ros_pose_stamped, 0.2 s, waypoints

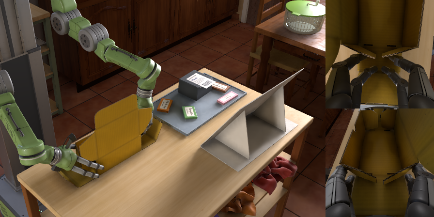R 558 -98 32, 2 76 -65, 100 -3 0, 126, tips 19 -76 146, 18 75 146, -18 72 147, -18 -74 147. L 566 156 45, 2 -26 -97, -100 3 -2, 47, tips 18 28 146, 18 -36 146, -18 -12 148, -18 12 148. Base. Camera 1498 -717 1068, -55 60 -59, 73 69 3
right_pose: {position: {x: 0.5584, y: -0.0982, z: 0.0317}, orientation: {x: -0.651, y: -0.632, z: -0.302, w: 0.293}}
right_gripper: {position: 0.1261}
right_thumb: {thumb_x: 0.0185, thumb_y: -0.0759, thumb_z: 0.1456}
right_index: {index_x: 0.0184, index_y: 0.0753, index_z: 0.1455}
right_middle: {middle_x: -0.0184, middle_y: 0.0723, middle_z: 0.1471}
right_ring: {ring_x: -0.0184, ring_y: -0.0739, ring_z: 0.1468}
left_pose: {position: {x: 0.5663, y: 0.1558, z: 0.0445}, orientation: {x: 0.691, y: -0.711, z: 0.098, w: 0.085}}
left_gripper: {position: 0.0472}
left_thumb: {thumb_x: 0.0181, thumb_y: 0.0275, thumb_z: 0.1463}
left_index: {index_x: 0.0184, index_y: -0.0357, index_z: 0.1460}
left_middle: {middle_x: -0.0184, middle_y: -0.0120, middle_z: 0.1481}
left_ring: {ring_x: -0.0184, ring_y: 0.0119, ring_z: 0.1478}
base: {forward: 0.0000, left: 0.0000, turn_left: 0.000}

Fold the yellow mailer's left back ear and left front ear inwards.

right_pose: {position: {x: 0.5587, y: -0.0967, z: 0.0306}, orientation: {x: -0.651, y: -0.630, z: -0.305, w: 0.293}}
right_gripper: {position: 0.1200}
right_thumb: {thumb_x: 0.0186, thumb_y: -0.0728, thumb_z: 0.1470}
right_index: {index_x: 0.0184, index_y: 0.0715, index_z: 0.1470}
right_middle: {middle_x: -0.0184, middle_y: 0.0706, middle_z: 0.1475}
right_ring: {ring_x: -0.0184, ring_y: -0.0725, ring_z: 0.1469}
left_pose: {position: {x: 0.5692, y: 0.1309, z: 0.0445}, orientation: {x: 0.685, y: -0.714, z: 0.106, w: 0.099}}
left_gripper: {position: 0.0503}
left_thumb: {thumb_x: 0.0181, thumb_y: 0.0342, thumb_z: 0.1468}
left_index: {index_x: 0.0184, index_y: -0.0327, index_z: 0.1465}
left_middle: {middle_x: -0.0184, middle_y: -0.0326, middle_z: 0.1463}
left_ring: {ring_x: -0.0184, ring_y: 0.0333, ring_z: 0.1460}
base: {forward: 0.0000, left: -0.0001, turn_left: -0.001}
